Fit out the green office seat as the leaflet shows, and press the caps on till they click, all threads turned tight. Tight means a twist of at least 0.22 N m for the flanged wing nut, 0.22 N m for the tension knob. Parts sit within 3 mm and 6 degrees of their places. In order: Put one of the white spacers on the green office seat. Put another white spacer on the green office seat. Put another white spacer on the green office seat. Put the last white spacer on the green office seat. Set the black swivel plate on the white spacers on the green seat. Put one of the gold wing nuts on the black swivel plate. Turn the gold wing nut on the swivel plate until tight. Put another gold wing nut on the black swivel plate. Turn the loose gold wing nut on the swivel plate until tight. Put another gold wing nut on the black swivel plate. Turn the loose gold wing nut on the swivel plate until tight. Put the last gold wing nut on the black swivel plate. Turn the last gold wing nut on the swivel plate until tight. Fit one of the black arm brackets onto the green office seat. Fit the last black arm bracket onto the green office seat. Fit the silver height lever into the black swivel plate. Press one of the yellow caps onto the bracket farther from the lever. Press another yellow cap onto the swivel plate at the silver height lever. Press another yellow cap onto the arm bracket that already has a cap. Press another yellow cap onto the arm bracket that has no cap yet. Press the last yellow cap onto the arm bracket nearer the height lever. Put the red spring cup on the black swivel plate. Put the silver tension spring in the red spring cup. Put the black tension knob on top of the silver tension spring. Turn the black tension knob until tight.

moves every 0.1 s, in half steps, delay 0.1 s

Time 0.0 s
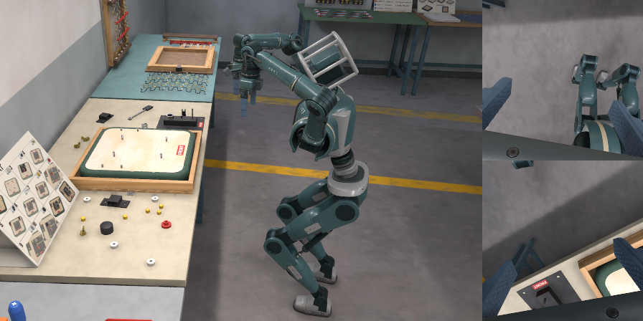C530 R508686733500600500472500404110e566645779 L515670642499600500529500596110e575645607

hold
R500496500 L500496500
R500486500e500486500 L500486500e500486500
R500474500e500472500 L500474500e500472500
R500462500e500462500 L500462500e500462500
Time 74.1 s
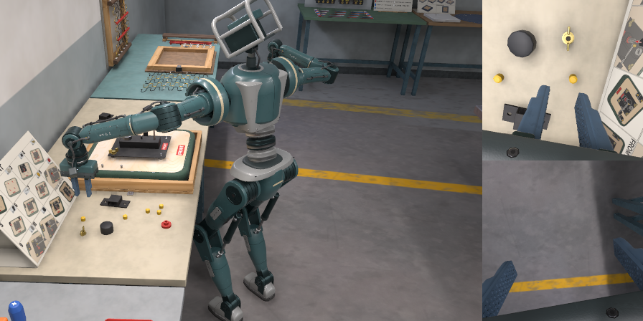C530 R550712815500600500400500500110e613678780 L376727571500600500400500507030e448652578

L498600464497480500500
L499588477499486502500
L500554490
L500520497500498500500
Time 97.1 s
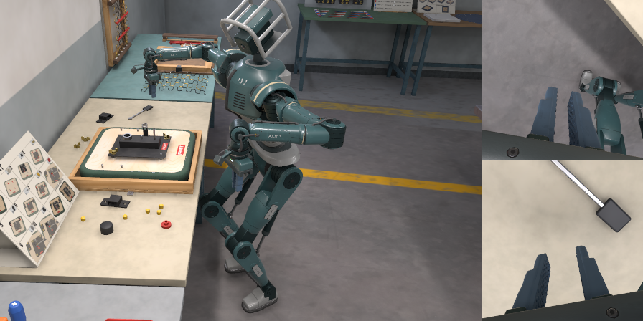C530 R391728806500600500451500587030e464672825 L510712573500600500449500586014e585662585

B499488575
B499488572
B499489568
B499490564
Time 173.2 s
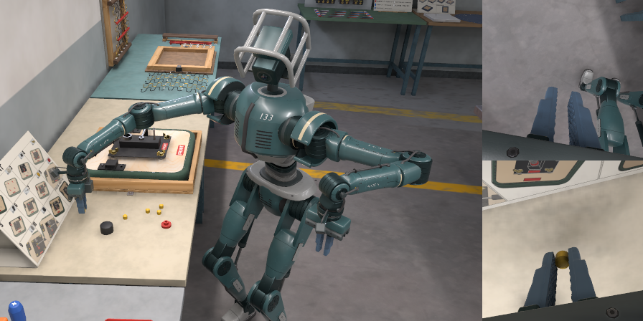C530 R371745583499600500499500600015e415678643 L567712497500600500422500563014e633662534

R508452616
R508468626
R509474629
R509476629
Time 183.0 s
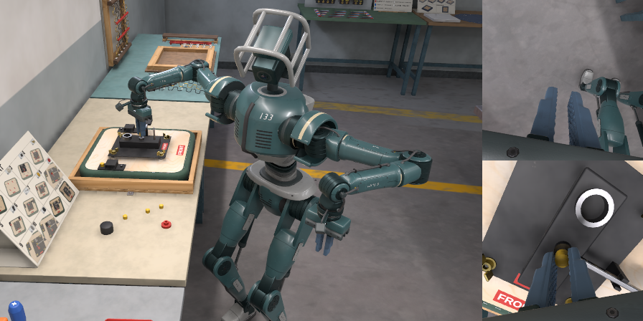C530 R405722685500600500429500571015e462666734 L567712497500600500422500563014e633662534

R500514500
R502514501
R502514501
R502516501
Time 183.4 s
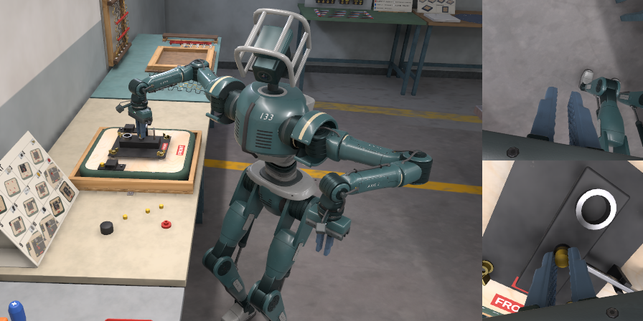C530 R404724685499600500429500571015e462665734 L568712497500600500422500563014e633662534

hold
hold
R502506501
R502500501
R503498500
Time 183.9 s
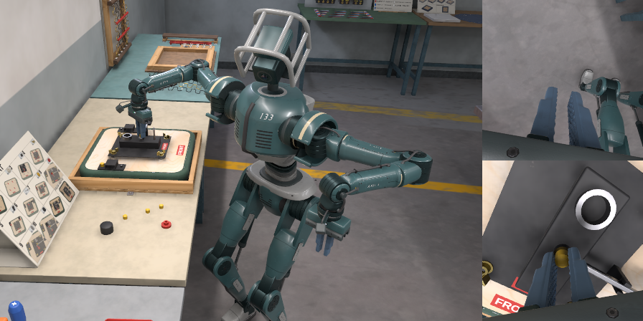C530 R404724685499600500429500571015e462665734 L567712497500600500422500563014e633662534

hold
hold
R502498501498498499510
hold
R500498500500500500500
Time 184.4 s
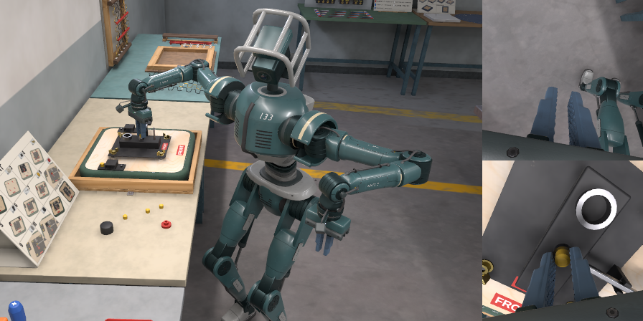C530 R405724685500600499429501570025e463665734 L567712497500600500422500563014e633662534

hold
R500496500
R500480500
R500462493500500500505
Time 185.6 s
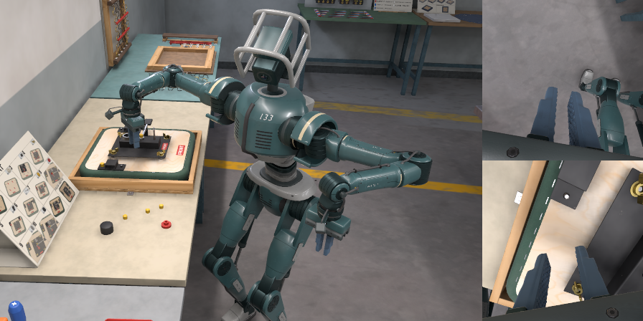C530 R406715640501600500443501582030e431668711 L567712497500600500422500563014e633663534

R504500363499520502500
R503502365499522502500e436504383
R502508366500522500500e448500377
R501518368499520502500
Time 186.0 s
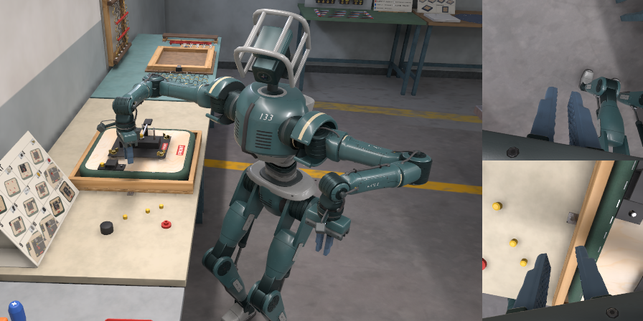C530 R407716611501600500456500590030e416669685 L567712497500600500422500563014e633662534

R503546379499518502500
R503576396497516500500
R500604424497516500500
R499620453499514502500
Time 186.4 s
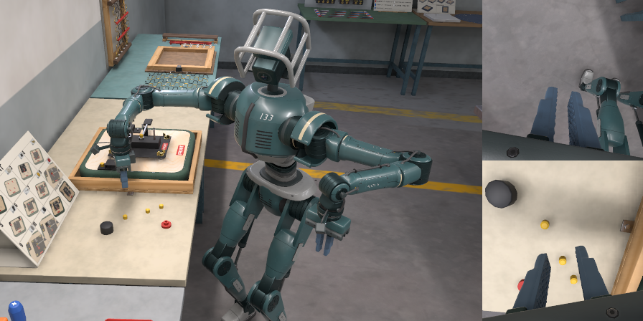C530 R407730589501600500468500595030e413675664 L567712497500600500422500563014e633663534

R499616470499510502500
R498596482500506500500
R499556492
R498520499
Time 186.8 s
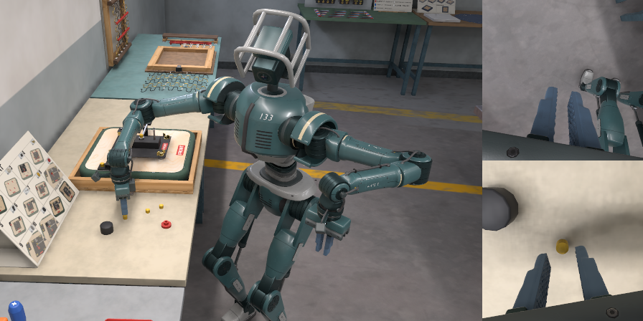C530 R408750584501600500473500596030e414683658 L567712497500600500422500563014e633663534

hold
hold
hold
R499520502499500502500
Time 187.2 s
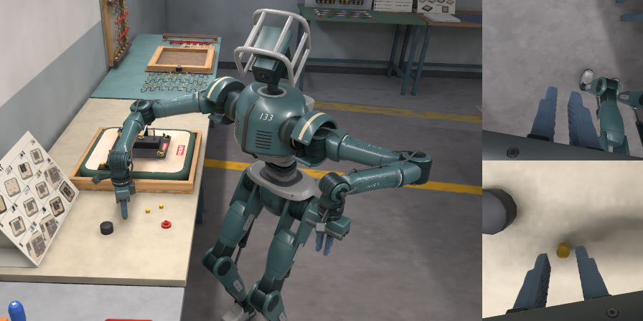C530 R407750584500600500473500596030e414683658 L567712497500600500422500563014e633663534

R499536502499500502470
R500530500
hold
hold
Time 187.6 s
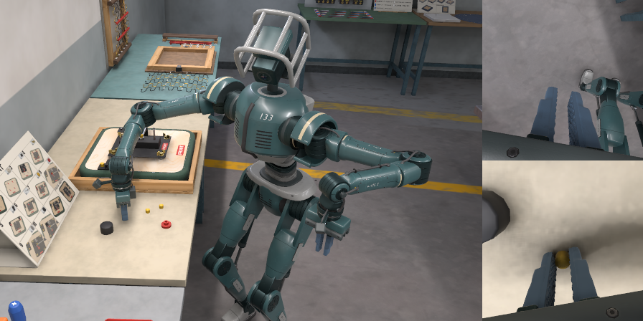C530 R407755584500600499473500596015e415686658 L567712497500600500422500563014e633663534

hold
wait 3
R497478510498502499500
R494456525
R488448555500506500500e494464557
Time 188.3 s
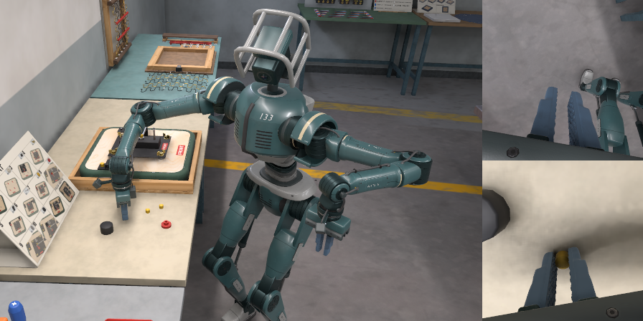C530 R407752585500600499474501597015e414684661 L567712497500600500422500563014e633663534

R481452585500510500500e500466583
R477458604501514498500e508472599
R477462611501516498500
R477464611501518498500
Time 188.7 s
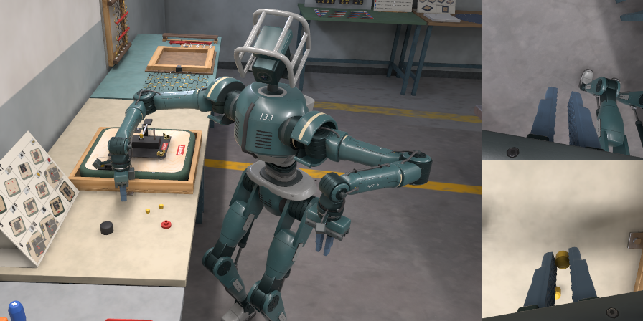C530 R403743601500600499480501598015e415678676 L567712497500600500422500563014e633663534

R475462610500516500500
R477464609500516500500
R477468604501514498500
R481472592503512500500
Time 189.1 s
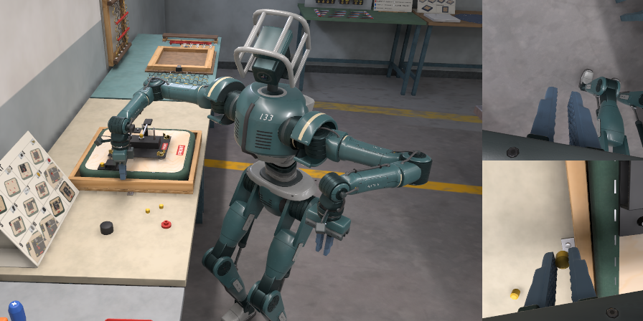C530 R398734627500600498494502600015e424672701 L567712497500600500422500563014e633663534

R484478577502508501500
R489490553500504500500
R491498533
R495502514
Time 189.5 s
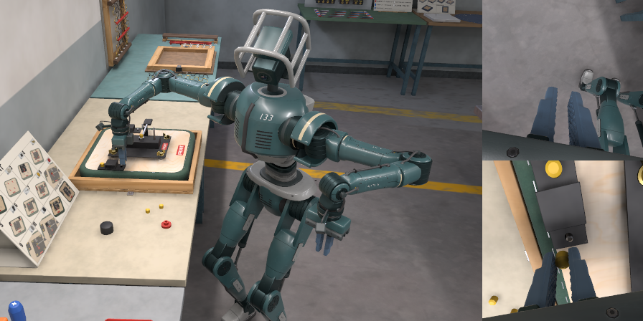C530 R395731641500600498499502600015e429670709 L567712497500600500422500563014e633663534

R499500504
hold
R500500500
R498502499
R488508499
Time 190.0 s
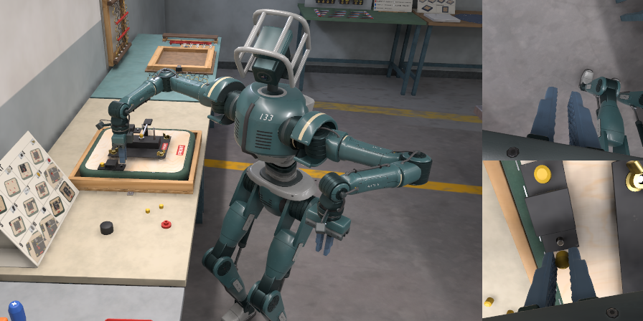C530 R394731643500600499499501600015e430669710 L567712497500600500422500563014e633663534

R483514500
R487516501500502500500
R496516499
R498516499
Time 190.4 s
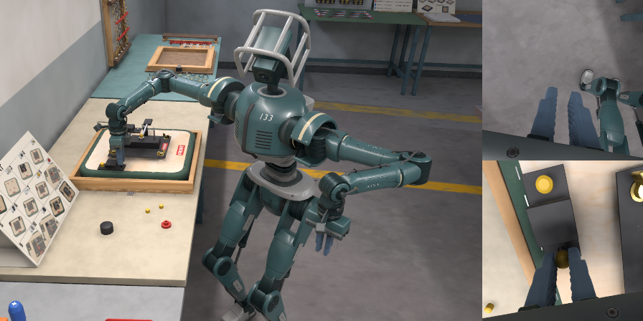C530 R392733643500600499499501600015e429670709 L567712497500600500422500563014e633663534

R500516500
R500514500
R500512500
R500512500
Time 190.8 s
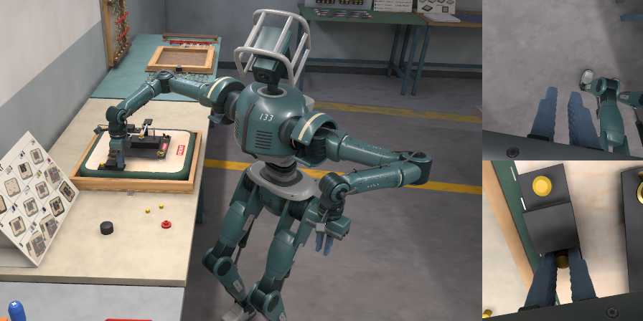C530 R392736643500600499500501600015e429670709 L567712497500600500422500563014e633663534

R500516500
hold
hold
R500506500
R500500500
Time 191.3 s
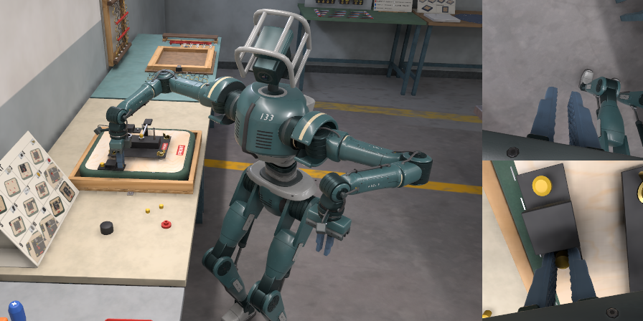C530 R392736643500600499500501600015e429670709 L568712497500600500422500563014e633663534

R500498500
hold
hold
R500498500500500500510
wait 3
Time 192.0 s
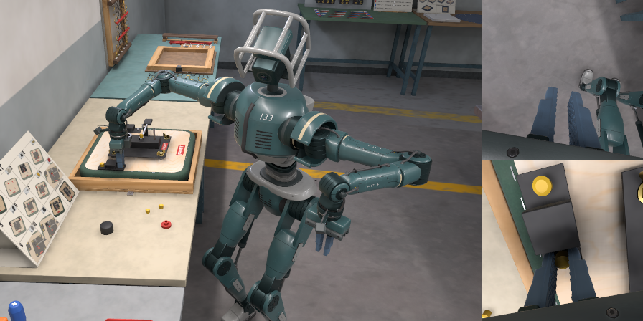C530 R392736643500600499500501600015e429670709 L567712497500600500422500563014e633663534

hold
hold
hold
hold
R500488500
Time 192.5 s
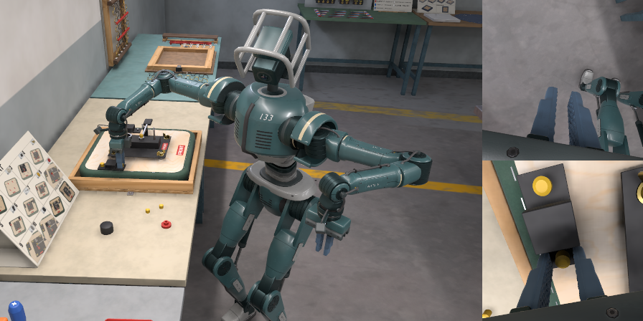C530 R392736643500600499500501600025e429670709 L567712497500600500422500563014e633663534

R500468500
R513462482500500500505
R532472452
R552486424
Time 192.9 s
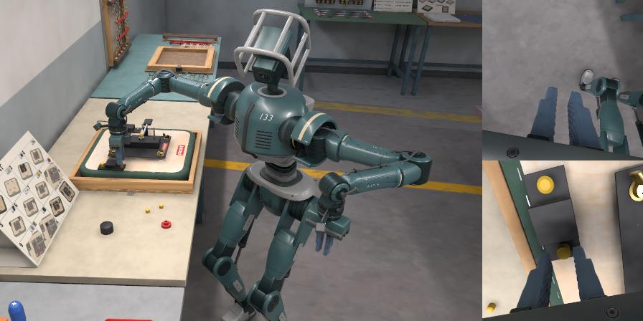C530 R393731642500600499500501600025e429670709 L567712497500600500422500563014e633663534

R563494408e463508444
R568500401e459506429
R570502398
R572506399501500498500
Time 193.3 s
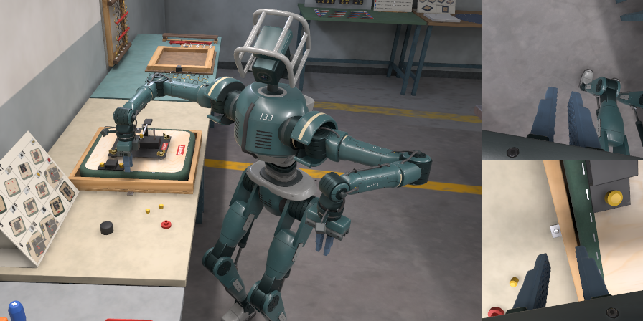C530 R405729623500600499500501600030e422671698 L567712497500600500422500563014e633663534

R571514401
R562536409
R551566426500500500500
R537584448
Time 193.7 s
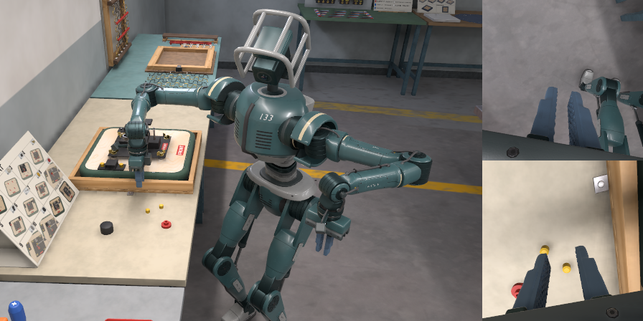C530 R420733602500600500500500600030e415676678 L567712497500600500422500563014e633663534

R521586471
R509564487
R502530497
hold
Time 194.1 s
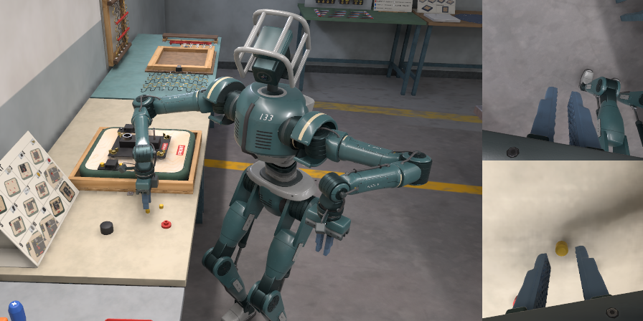C530 R426750594500600500500500600030e414684668 L567712497500600500422500563014e633663534

hold
hold
R500520500
R500536500500500500470
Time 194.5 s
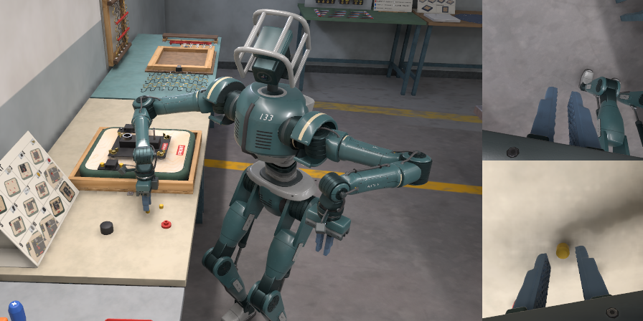C530 R426750594500600500500500600030e414684668 L567712497500600500422500563014e633663534

R502528501
hold
R500500500
hold
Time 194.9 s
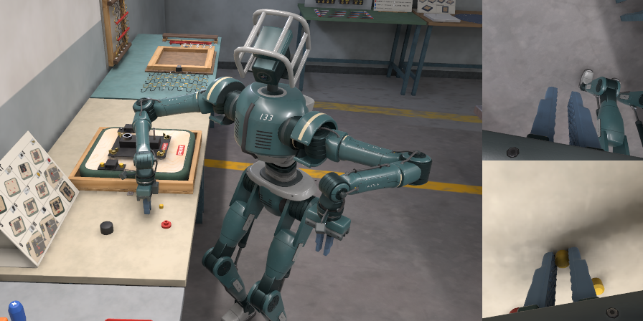C530 R426755595500600500500500600015e415686668 L567712497500600500422500563014e633663534

hold
R497472505
R494440513e495466521
R493410520
R491392526
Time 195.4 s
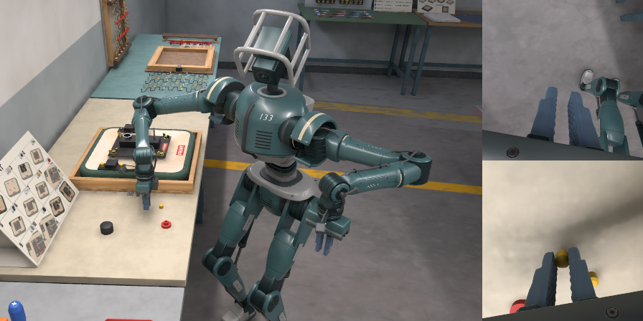C530 R425749596500600500500500600015e414683670 L567712497500600500422500563014e633663534

R485386538
R478392555
R470414577
R462438598
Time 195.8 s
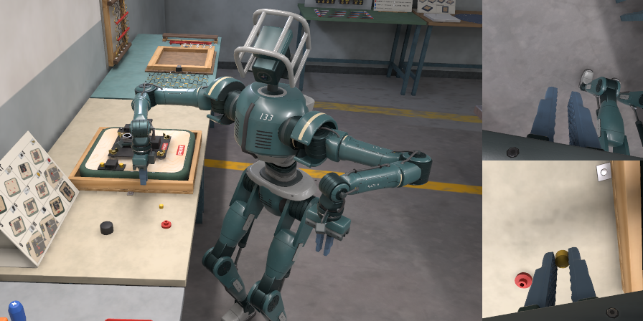C530 R421723606500600500500500600015e416672684 L567712497500600500422500563014e633663534

R457464612
R454484617
R452496618500500500500
R452500618
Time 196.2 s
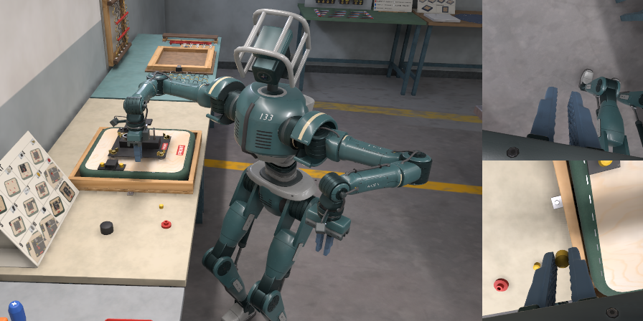C530 R413717627500600499500501600015e424669701 L567712497500600500422500563014e633663534

R454500620
R452500618
R454500620e563492557
R455500618e558498546
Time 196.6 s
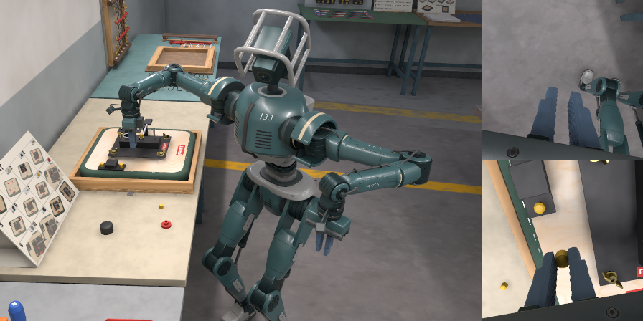C530 R403717652500600499500501600015e438666719 L567712497500600500422500563014e633663534

R454500617e550498536
R452500618e542496527
R454500620e532498520
R454500620
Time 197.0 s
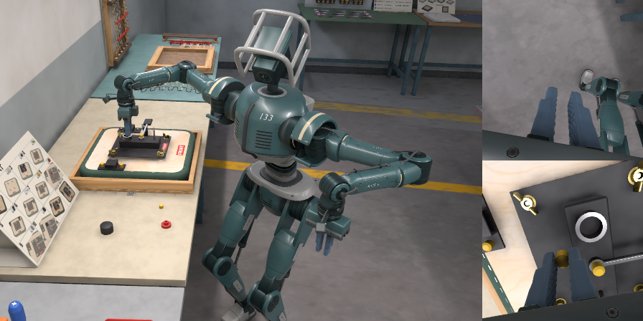C530 R393717678500600499500501600015e450665728 L567712497500600500422500563014e633663534

R452500618
R452502618
R454506617
R457514612e487508494
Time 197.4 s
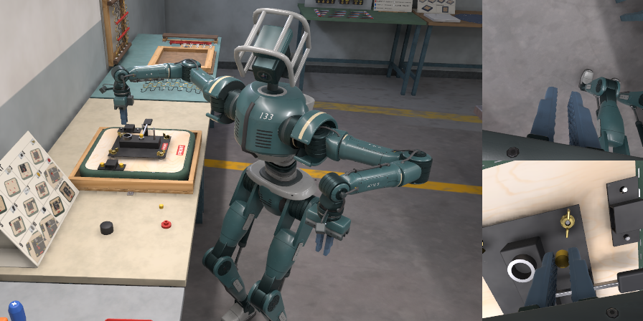C530 R382717704500600499500501600015e453665730 L567712497500600500422500563014e633662534

R465530590e483508490
R474544565e483504490
R483546537e486504492
R491538513
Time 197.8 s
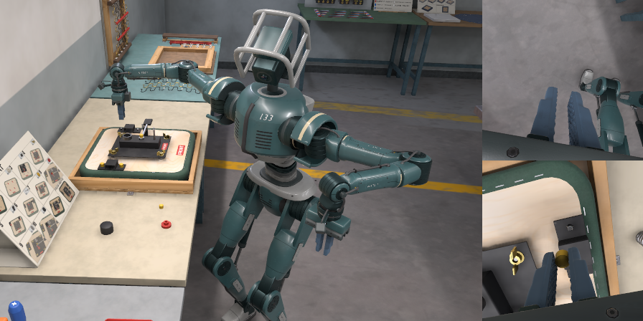C530 R375724725500600499500501600015e450666728 L567712497500600500422500563014e633663534

R496522502
hold
hold
hold
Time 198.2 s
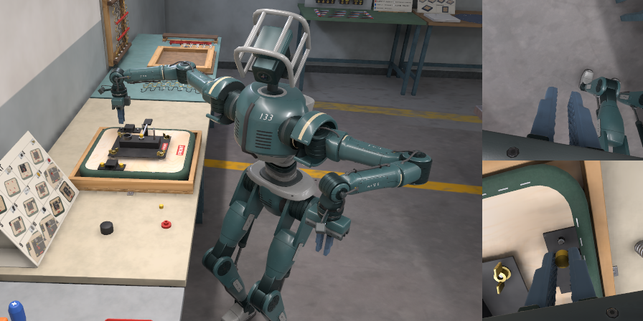C530 R374728725500600499500501600015e449666727 L567712497500600500422500563014e633662534

R496518499
R491534499
R491534499
R497522498
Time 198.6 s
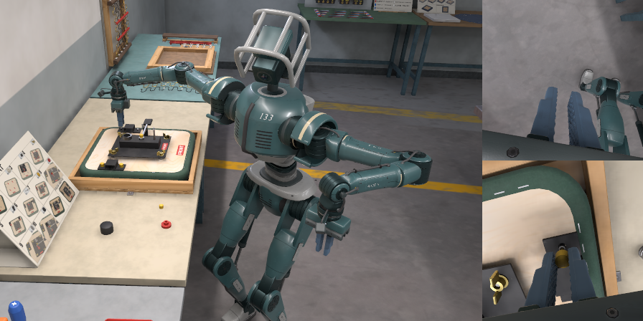C530 R372733725500600499500501600015e447666726 L567712497500600500422500563014e633662534

R500516500
R500514500
R500514500
R501514498
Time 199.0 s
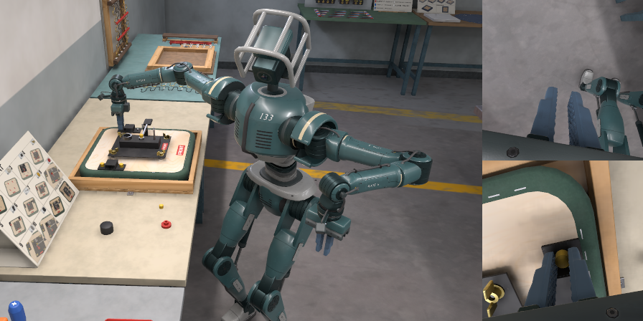C530 R372736725500600499500501600015e447667726 L567712497500600500422500563014e633662534

R501512498
R501516498
R501514498
hold
R501506498
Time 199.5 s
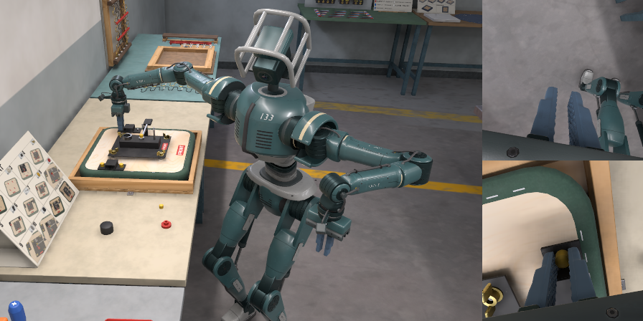C530 R372736725499600499500501600015e446666726 L568712497500600500422500563014e633662534

R501500498
R501498498
hold
hold
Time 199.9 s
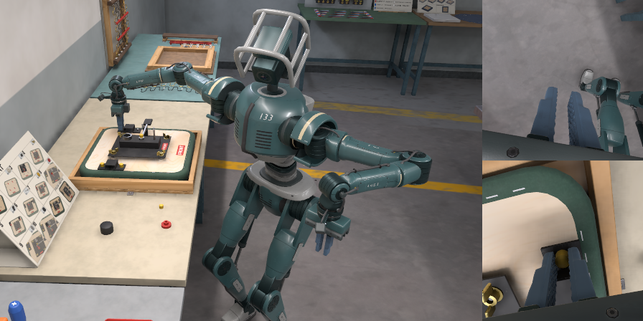C530 R372736725500600499500501600015e447667726 L567712497500600500422500563014e633663534

R501498498500500500510
hold
hold
hold
R500488500
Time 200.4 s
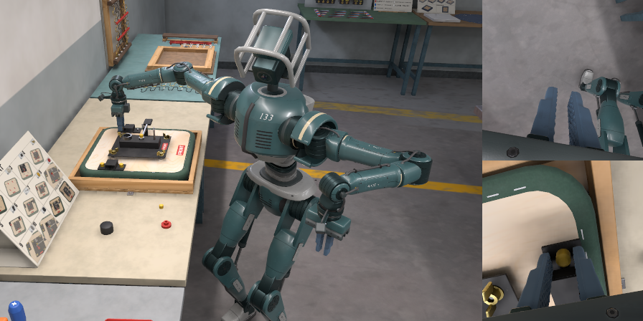C530 R373736725500600500500500600025e447666726 L567712497500600500422500563014e633662534

R500468500
R503444495500500500505
R507422483
R520420458e522500513
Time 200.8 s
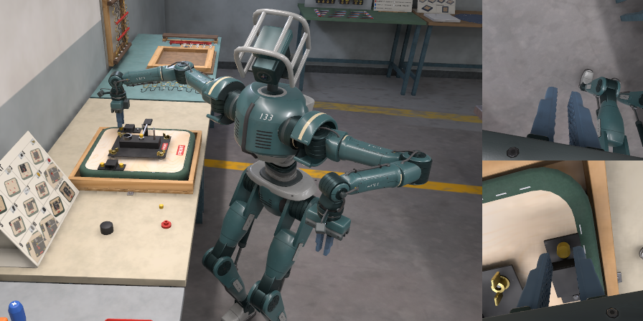C530 R373730725500600499500501600029e448666726 L567712497500600500422500563014e633662534

R539438425
R551460401
R556480390
R558494387e514500508
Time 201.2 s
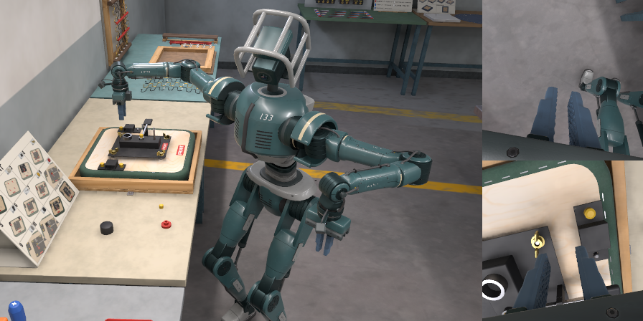C530 R381715708499600500500500600030e455664730 L567712497500600500422500563014e633663534

R560500385e502506501
R560502385e491508496
R561502384
R559502383
